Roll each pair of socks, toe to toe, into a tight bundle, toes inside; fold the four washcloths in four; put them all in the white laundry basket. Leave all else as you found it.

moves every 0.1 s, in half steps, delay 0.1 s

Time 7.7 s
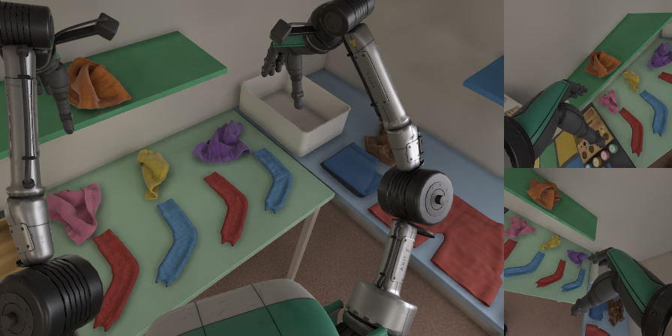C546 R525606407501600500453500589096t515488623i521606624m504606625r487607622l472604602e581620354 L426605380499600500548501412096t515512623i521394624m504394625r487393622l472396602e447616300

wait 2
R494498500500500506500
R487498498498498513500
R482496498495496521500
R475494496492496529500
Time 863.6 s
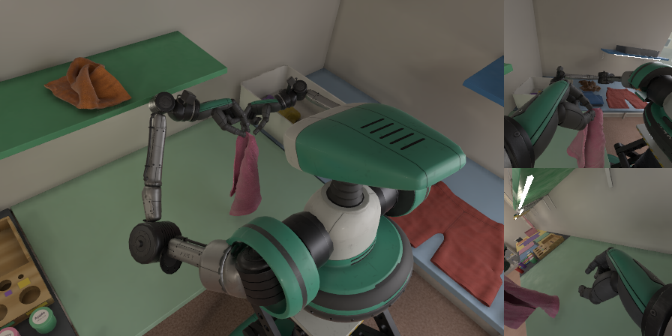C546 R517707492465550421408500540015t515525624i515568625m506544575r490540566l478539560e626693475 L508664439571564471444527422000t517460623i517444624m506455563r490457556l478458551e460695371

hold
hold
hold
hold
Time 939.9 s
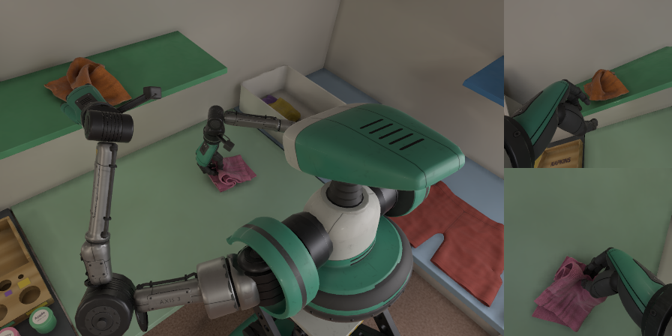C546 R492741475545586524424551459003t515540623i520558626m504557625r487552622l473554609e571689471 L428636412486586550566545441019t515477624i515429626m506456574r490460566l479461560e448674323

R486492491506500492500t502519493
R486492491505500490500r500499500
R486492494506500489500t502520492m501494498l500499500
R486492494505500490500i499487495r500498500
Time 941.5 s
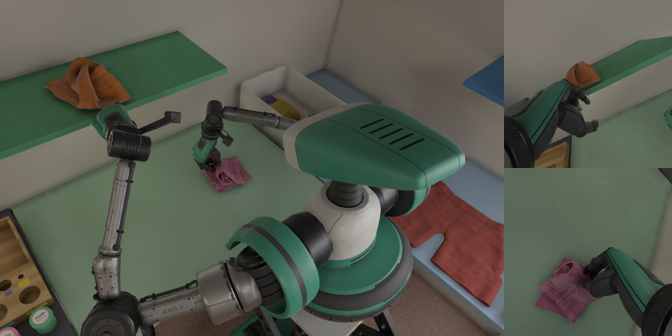C546 R490735475540589523423547456002t516540624i521557626m504556625r487550622l473552609e569688471 L439654420492587549557544430023t515480624i515427626m506456574r490460566l479461560e451681318

R511488509490498515500 L541568530499516501500t500502500i500498500
R512488508490498515500e535502514 L541570533497514506500
R511490506491498517500 L541574535497510511500t500502500i500498500
R511492506491498517500 L541576538498508513500
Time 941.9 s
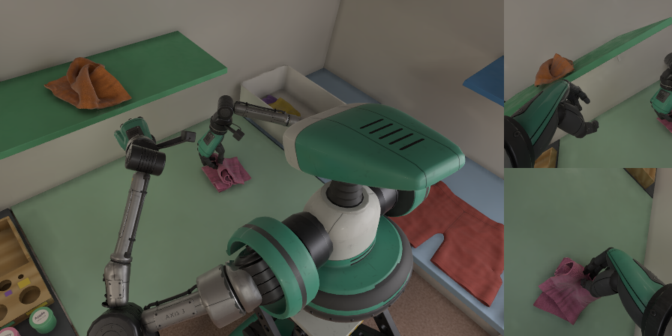C546 R492733476529594517419534452002t516540624i521557626m504556625r487550622l473552609e577689474 L448669427494587548548545425026t515481624i515425626m506456574r490460566l479461560e453687316

R511492506490498515500 L541576538498508513500t500502500
R511490509490498515500 L541576538497508514500
R511492509490498515500 L543578537497508514500t500502500i499498500
R511492506491498517500 L541576535498508513500
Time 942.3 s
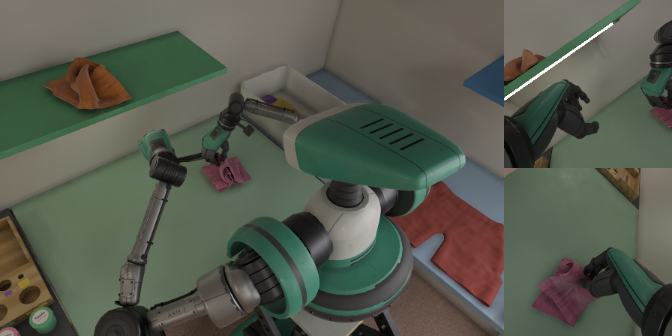C546 R494732477517598511417520449001t516540624i521557626m504556625r487550622l473552609e584691476 L456686435488588547538548421028t515483624i515423626m506456574r490460566l479461560e454694319

R511494506491498517500 L541570533498510515500t500502500i500498500
R508494506494498511500 L544562527496512520500
R506496503496498507500 L547558521496516525500t500502500i500498500
R504496502496500504500 L547554519495518530500
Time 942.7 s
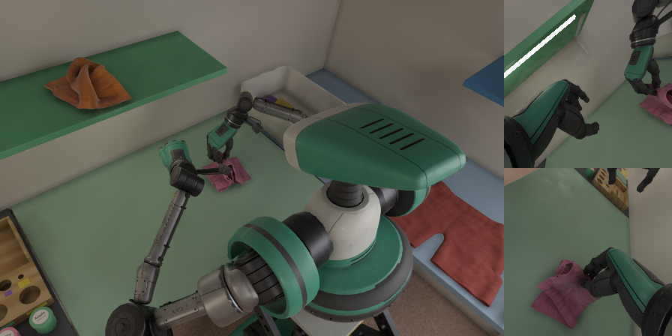C546 R495731478508600505416509447001t516540623i522558626m504556625r487550622l473552609e590694477 L465700442481587546525550417031t515485624i515421626m506456574r490460566l479461560e457703323

R504498502496500504500 L546550517495518530500t500502500i500498500
R504498502497500506500 L546548514495518530500
R504498502497500506500 L548548513495518530500t500502500
R504498502497500506500 L549548514495518530500i500499500
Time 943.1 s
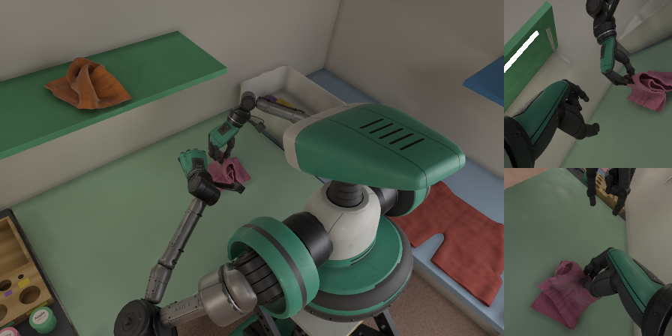C546 R496730479504600503416505446001t516540623i522558626m504556625r487550622l473552609e593695477 L474711446468583546503549413034t514487624i515419626m506456574r490460566l479461560e460708327

R503498503 L546550514495518530500i500498500
R503498503498500504500 L546548514493518528500t501501500
R504498502497500506500 L548544513493518528500i500499500
L550538513496518528500
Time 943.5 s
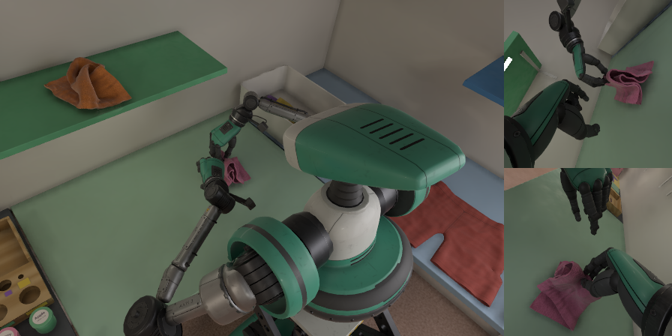C546 R496730479501600501416501446001t516540623i522558626m504556625r487550622l473552609e594695477 L484722449456577547481543412036t515488624i515418626m506456574r490460566l479461560e463713330

L553534510496518528500
R500498500 L552530509495518527500
L552528509495518527500e507510529
L552526509495516527500
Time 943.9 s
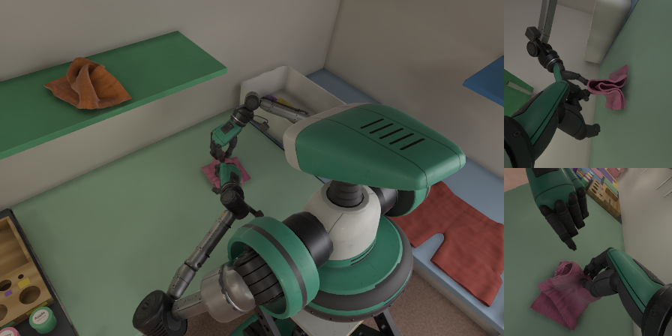C546 R497730479500600500416500446001t516540623i522558626m504556625r487550622l473552609e595696476 L495729452447569550461533414036t515488624i515418626m506456574r490460566l479461560e466717335

L555526509495516527500
L553526510495518527500
L552526515493518528500
L553524519495518527500
